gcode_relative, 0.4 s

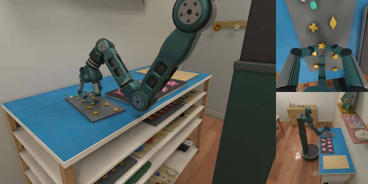R 479 104 819, 0 0 -100, -70 -71 0, 28, tips 0 -23 153, 19 11 153, -19 11 153. Base. Camera -139 509 1115, 61 -71 -34, -76 -65 -1

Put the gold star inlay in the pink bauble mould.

G91 G1 X5.5 Y0.2 Z-0.3 A0.0 B0.1 C-0.7 S27.7
